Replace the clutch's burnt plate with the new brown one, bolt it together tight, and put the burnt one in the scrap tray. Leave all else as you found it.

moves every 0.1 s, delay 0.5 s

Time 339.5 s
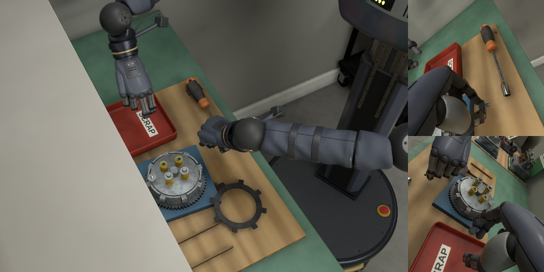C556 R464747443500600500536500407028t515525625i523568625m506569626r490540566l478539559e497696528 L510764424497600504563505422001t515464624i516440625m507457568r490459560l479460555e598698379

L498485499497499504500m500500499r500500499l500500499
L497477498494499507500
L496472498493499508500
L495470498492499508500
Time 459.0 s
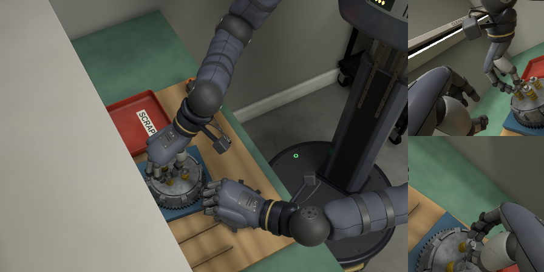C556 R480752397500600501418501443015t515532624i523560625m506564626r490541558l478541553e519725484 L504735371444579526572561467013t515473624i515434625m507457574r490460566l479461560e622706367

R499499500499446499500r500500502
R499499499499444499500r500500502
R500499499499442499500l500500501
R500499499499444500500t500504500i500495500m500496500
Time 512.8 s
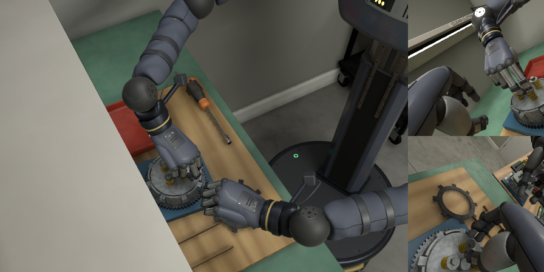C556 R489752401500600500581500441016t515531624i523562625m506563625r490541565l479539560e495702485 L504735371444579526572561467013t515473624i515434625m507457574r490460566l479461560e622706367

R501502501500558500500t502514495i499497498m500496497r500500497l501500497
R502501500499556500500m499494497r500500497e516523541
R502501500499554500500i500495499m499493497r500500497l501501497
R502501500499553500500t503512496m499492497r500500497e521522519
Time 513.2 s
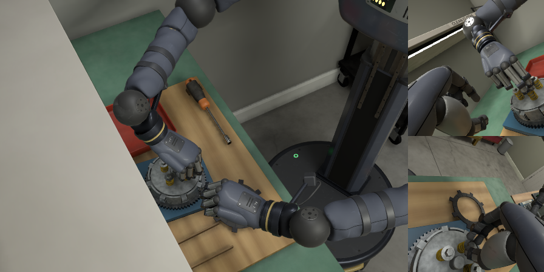C556 R489752400500600500591500458008t515534625i524557625m506558625r490540566l479539560e495701479 L504735371444579526572561467013t515473624i515434625m507457574r490460566l479461560e622706367

R502501499499553500500r500500497l500500498
R502501499499555500500r500500497l500500498
R501501499500558500500
R501501499500560500500r500501498l500501498
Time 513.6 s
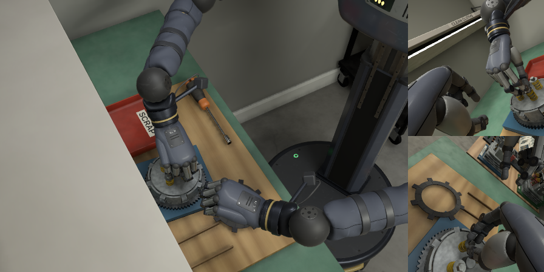C556 R489752400500600501536501407006t513537624i523557624m506559625r490540563l479539557e498708497 L504735371444579526572561467013t515473624i515434625m507457574r490460566l479461560e622706367

R501501499500562501500
R501501499500562501500
R501501499500559501500t503508498i499498499m500495498
R501501500500548501500t501502499i500499499m500498499
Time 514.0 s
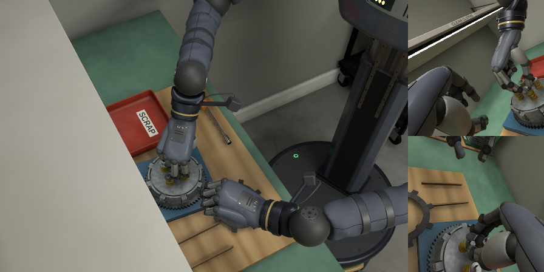C556 R489752400500600501460501408005t513538623i524556625m506559625r490540560l479540554e507717501 L504735371444579526572561467013t515473624i515434625m507457574r490460566l479461560e622706367

R501501500500531501500t500499500i500501500m500501500
R500499500499505500500t500497500i500502500m500502500
R500498500499481500500t500496500i500503500m500503500e488501519
R499498500499460500500
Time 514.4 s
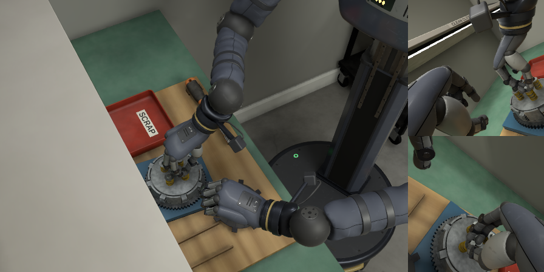C556 R489752400501600500404501472005t513538623i524556625m506559625r491541558l479541552e522727485 L504735371444579526572561467013t515473624i515434625m507457574r490460566l479461560e622706367

R498499501499446500500
R499499501499440500500t501498501i500502501r500500502l500499502
R500499501499439500500i500502501r500498503e463479548
R500498500499439500500t502498501i500502501r500499506l500499505
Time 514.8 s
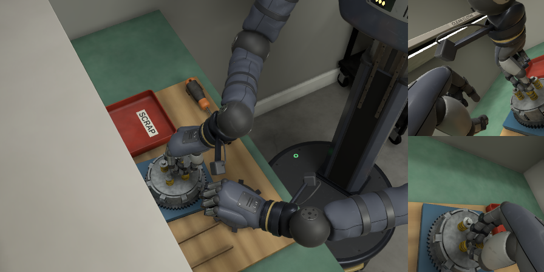C556 R489752400501600501401500514007t513537623i524558625m506560625r491541558l479541552e529727473 L504735371444579526572562467013t515473624i515434625m507457574r490460566l479461560e622706367

R500498500499440500500
R499498499498444499500m501500500l500500504
R499498499498448499500r500500502
R499498500499449499500
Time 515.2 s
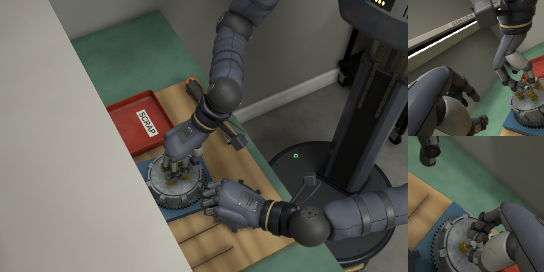C556 R489752400501600501416501446013t513533624i524560625m506563625r491541558l479540553e518726491 L504735371444579526572561467013t515473624i515434625m507457574r490460566l479461560e622706367

R499499500499448499500r499501502l501500501
R499499499499446499500
R500499499499443500500
R500499499499446500500t500506500i500494500m500495500
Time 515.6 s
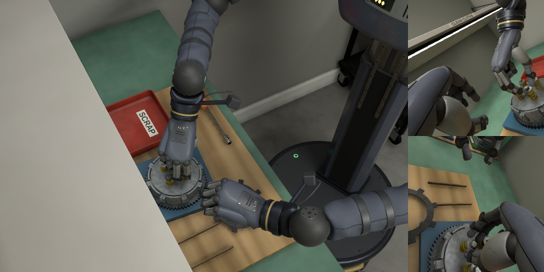C556 R490752400500600502486502401016t515531624i524562626m506563625r491540564l478539558e503713502 L504735371444579526572561467013t515473624i515434625m507457574r490460566l479461560e622706367

R500501499500457500500
R501502499500477500500m500495500
R501501500500503500500t500503498i499499499m500500499
R500502501500527500500t500509497i499497498m499498498r500500498l500500498
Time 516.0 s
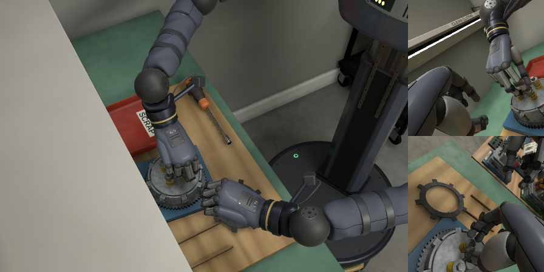C556 R489752401500600501558501419016t515531625i524562626m507562625r490540566l479539559e496706493 L504735371444579526572561467013t515473624i515434625m507457574r490460566l479461560e622706367

R500502501500547500500t501514495i499496498m499496497r500500497
R501501500500556500500t501514495i499496498m499494497l501500497
R501501500500555500500t502513496i499496499r500500497
R501501500500553500500r500500497l501500498e510514535
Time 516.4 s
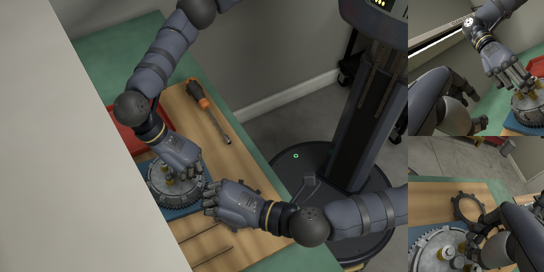C556 R489752400500600500594500466008t516534625i524557626m507558626r490540566l479539560e496700476 L504735371444579526572561467013t515473624i515434625m507457574r490460566l479461560e622706367

R501501499500552500500l500500498
R501501499499551501500i499495498m500493497r500500497l500500498
R501501500499553501500e523524503
R501501500500556500500r500501497l500501498
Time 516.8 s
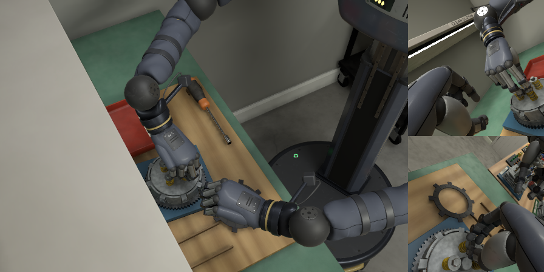C556 R489752400500600501561500421005t514537624i524555624m506559625r490540564l479540557e497706492 L504735371444579526572561467013t515473624i515434625m507457574r490460566l479461560e622706367

R500501499500559500500
R500501499500561501500
R500501500500562501500t503512496m500492497r500501498l500501498
R500501500500562501500
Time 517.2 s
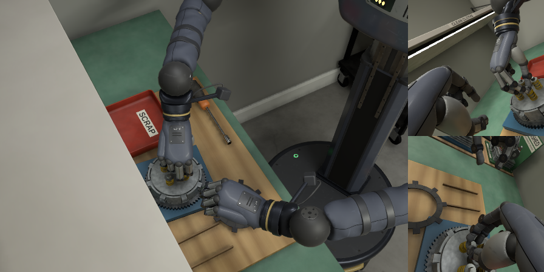C556 R489752400500600501491501400005t513537624i523555624m506559625r490540561l479540555e501712502 L504735371444579526572561467013t515473624i515434625m507457574r490460566l479461560e622706367

R500501500500555501500
R501501500500543501500r500502499
R501501501500527500500
R501501501500512500500
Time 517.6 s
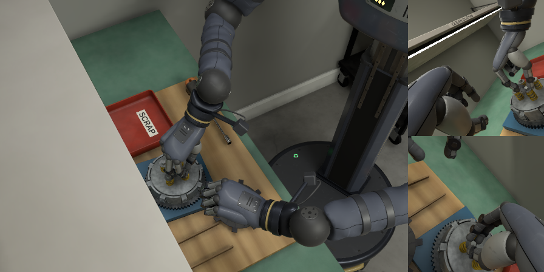C556 R489752400501600500420501440005t514537624i524555624m506559625r490541558l478541553e514723493 L504735371444579526572561467013t515473624i515434625m507457574r490460566l479461560e622706367

hold
hold
R500500501t502508497i499495498m500494497
R500500500500499500500t501503499i500498499m500498499
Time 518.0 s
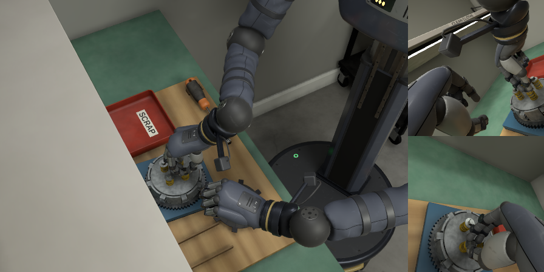C556 R489752400500600500401500513005t514538624i524556625m506560625r490542556l478542551e527727474 L504735371444579526572561467013t515473624i515434625m507457574r490460566l479461560e622706367

R500499500500489500500t500499500i500501500m500501500e492500512
R500498500499476500500t500498500i500503500m500503500
R499498500499459500500t500496500i500504500m500504500
R499499501500447500500e472495550
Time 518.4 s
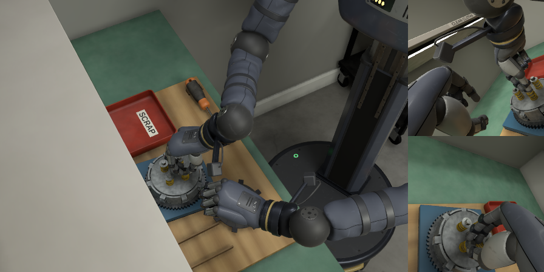C556 R489752400500600500403500523005t515538624i524556625m506560625r490543556l478542551e528727471 L504735371444579526572561467013t515473624i515434625m507457574r490460566l479461560e622706367

R500499501500441500500t500497500i500503500m500501500r500499502l500499501
R500499501499439500500t500498501i500502501r500498504l501498503
R500499500499440499500t500498501m500499500r500499503l501498505
R500499500499442499500r500499506
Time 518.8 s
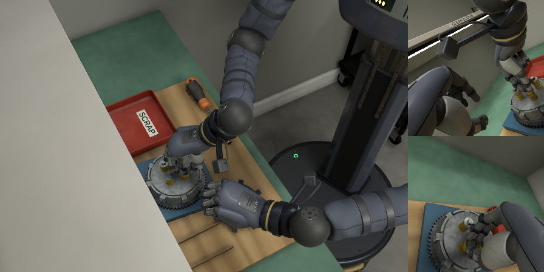C556 R489752400500600500400500506008t515536624i524557625m506561626r490543556l478542551e525727476 L504735371444579526571562467013t515473624i515434625m507457574r490460566l479461560e622706367

R499499500499445499500i500501500
R498499500498447499500r500499505l500500502
R498499499498449499500r500500502e478475491
R499499499499450500500r500500502l500500502
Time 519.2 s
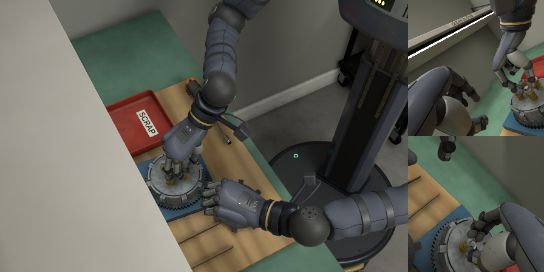C556 R489752400500600501428501431015t515533624i524561625m506564626r490542558l478540552e513722495 L504735371444579526572561467013t515473624i515434625m507457574r490460566l479461560e622706367

R499498499500449500500
R500499499500445499500l500500502
R500499499499444499500t501506500i499495500m500494500
R500501499499453499500
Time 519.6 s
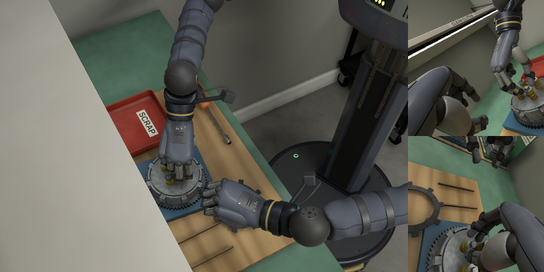C556 R490752400500600501501501400016t514531625i524563625m506563626r490541564l479539557e500711502 L504735371444579526572561467013t515473624i515434625m507457574r490460566l479461560e622706367

R500502500500470500500i500494500m500494500
R501502500500496501500t500503499i500499500m500499499
R501502500500520501500t500508497i500498499m500498498r500500498l501500499
R500502501501541500500t500513495i499497498m500496497r500500497l501500497
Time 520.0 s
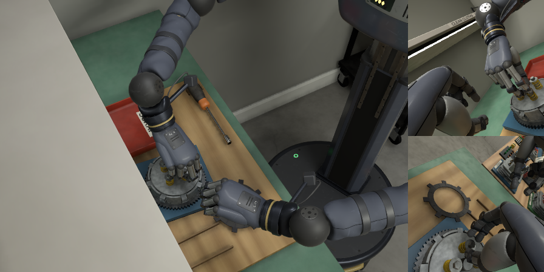C556 R489752400500600501570501428017t514531625i524563625m506563626r490541566l478539559e495704489 L504735371444579526572561467013t515473624i515434625m507457574r490460566l479461560e622706367

R500502501501554500500t501514495i499496498
R502502501500557500500m499493497r500500497l501500497e509519548
R502501500499556500500t503512496i499496498m499492496r500500497e518525538
R502501500499554500500l500500498
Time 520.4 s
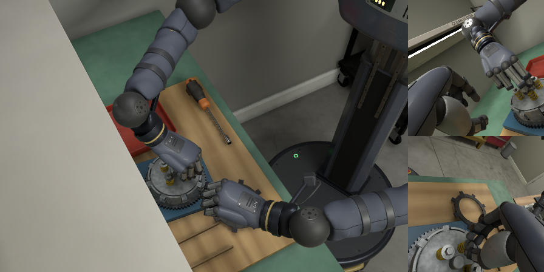C556 R489752400500600500593500464008t516534625i524557626m506557626r490541566l478539560e495700477 L504735371444579526572561467013t515473624i515434625m507457574r490460566l479461560e622706367

R502501500500553501500t504512496r499500497l500500498e520522517
R502501500500553501500
R502501499499556500500i499495499r500501497l500501498
R501501499499558500500
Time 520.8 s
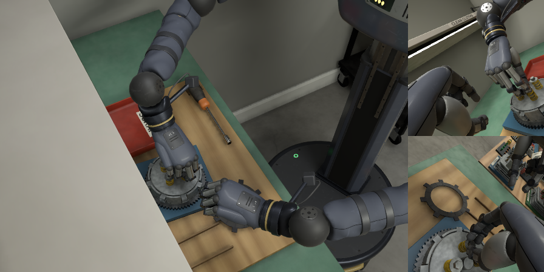C556 R489752400500600501550501413006t514537624i523556624m506559625r491540563l479539556e497706494 L504735371444579526572561467013t515473624i515434625m507457574r490460566l479461560e622706367

R501501499500560500500
R501501499500562501500m500493497r499501498l500501498
R501501499500563501500
R501501499500558501500t503507498i500497499m500495498r500501500l500500499
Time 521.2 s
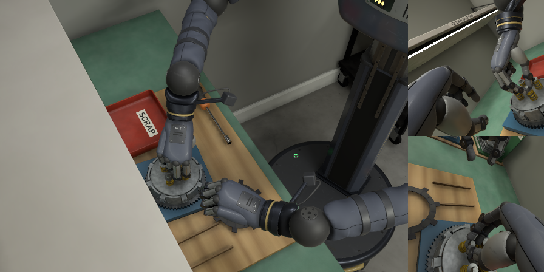C556 R489752400500600501476501403006t514537624i523557624m506558625r490540559l479539554e505716502 L504735371444579526572561467013t515473624i515434625m507457574r490460566l479461560e622706367

R501501499500545501500t500501500i500499500m500499500r501500501l500499501
R501500500500526501500t500499500i500501500m500501500r501499501
R500499500499500500500t500497500i500503500m500503500
R500498500499476500500t500497500i500503500e488501524
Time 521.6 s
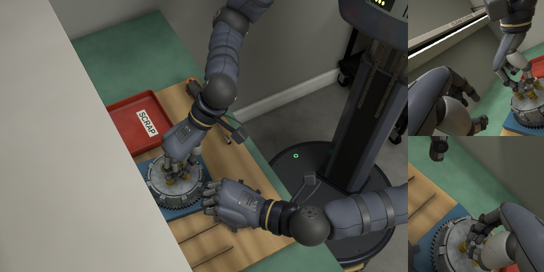C556 R489752400501600501411501455005t514537624i523556625m506558625r490541557l479541552e519726489 L504735371444579526572561467013t515473624i515434625m507457574r490460566l479461560e622706367

R499498500499456500500
R499499501499445500500t500498500m500501499r500500501l501500501
R499499501499440500500t501498500i500502500r499500503l501499503e465487552
R500499501499439500500m500501500r499499503
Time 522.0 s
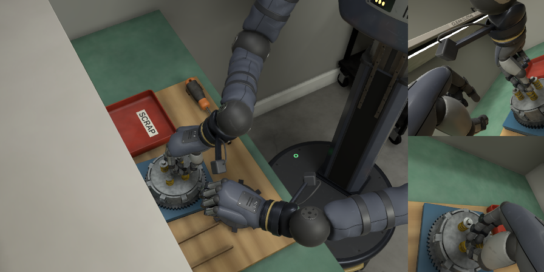C556 R489752400500600501401500517007t514536624i523557625m506560626r491542557l478540552e529728472 L504735371444579526572561467013t515473624i515434625m507457574r490460566l479461560e622706367

R500499500499439500500t501498500i500502500
R500499500498440500500r500501504l500500502
R498498500498444499500t500499501r500501504
R498498500499447499500r500500504l500500502
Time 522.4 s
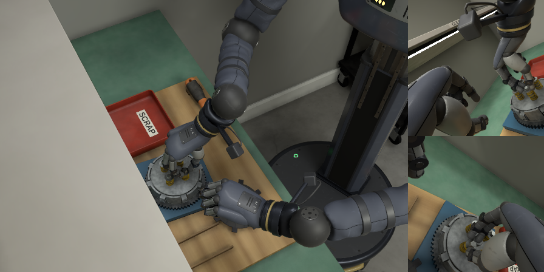C556 R489752400501600501407501462012t514534624i523560625m506562625r491541557l478540552e522727486 L504735371444579526571562467013t515473624i515434625m507457574r490460566l479461560e622706367

R498498499499447499500r500499503l500500502
R499499499499447499500
R500499499499445499500l501500502
R500499499499442500500t500503500m500498500
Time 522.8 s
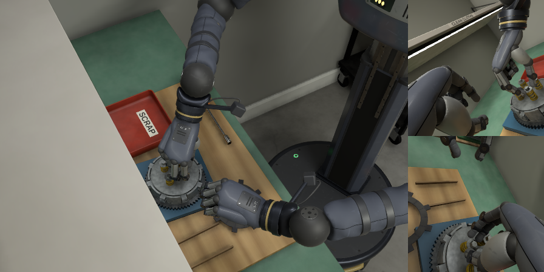C556 R490752400500600502471501404016t515531624i523562625m506563625r490540561l479539555e506717501 L504735371444579526572561467013t515473624i515434625m507457574r490460566l479461560e622706367

R500499499499449500500t500506500i500497501m500495500
R500501499500461500500t500506500m500495500
R501502500500485500500i500496500m500495500
R501501500500511500500t500504498i500499499m500499499
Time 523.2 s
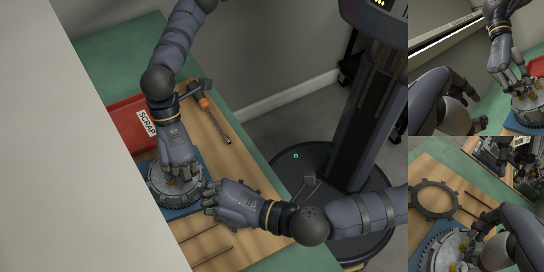C556 R489752401500600501546501411017t515531625i523562625m506563625r490540566l478539558e497707495 L504735371444579526572561467013t515473624i515434625m507457574r490460566l479461560e622706367

R500502501500535500500t500509497i500498499m500499499r500500499l500500499
R500502501500551500500t501513495i499496498m500496497r500500497l500500498
R501501501500556500500t502515495i499495498m500494497l501500497
R502501500500554500500t502514495r500500497
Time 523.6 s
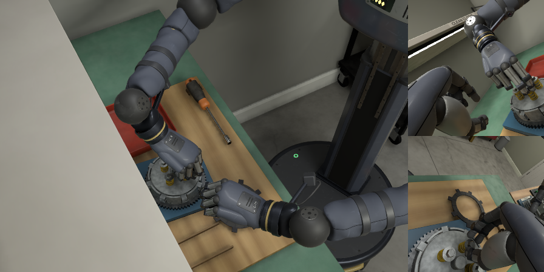C556 R489752400500600500593500464010t515534625i524560626m506559625r490540566l479539559e496701477 L504735371444579526572561467013t515473624i515434625m507457574r490460566l479461560e622706367

R502501499500552500500r500500497l501501497e512514532
R502501499499552500500t503513496r500500497
R502501499499552500500r500500497l500500498
R502501499500554500500r500500497l500500498e526527499
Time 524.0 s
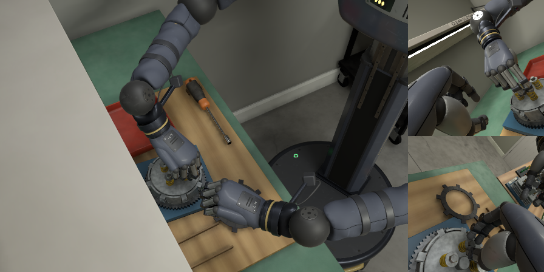C556 R489752400500600500572500430007t514536624i523558625m506559625r490540565l479539558e497705488 L503735371444579526572561467013t515473624i515434625m507457574r490460566l479461560e622706367

R501501499500557500500
R501501499500560501500
R501501499500561501500r500501498l500501499
R500501499500562501500
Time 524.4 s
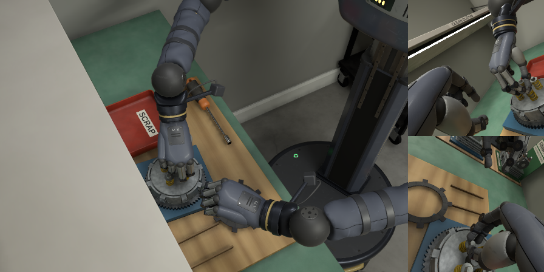C556 R489752400500600501504501400006t513537624i523557624m506559625r490540561l479540555e501711501 L504735371444579526572561467013t515473624i515434625m507457574r490460566l479461560e622706367

R500501499499562501500
R500501499500552501500i499496499r499501499l500501499e525503453
R500501499500538500500
R500501500500522500500
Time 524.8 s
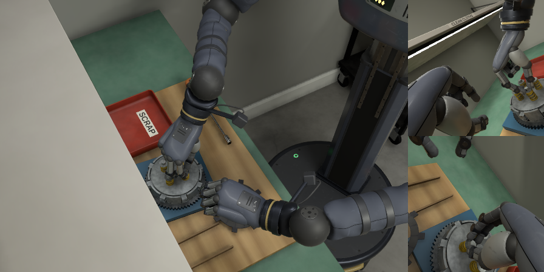C556 R489752401501600501430501428006t514538624i523557624m506560625r491540559l479540553e513722496 L504735371444579526572561467013t515473624i515434625m507457574r490460566l479461560e622706367

Rr500502499
hold
hold
Rt502507498i499497499m499495498
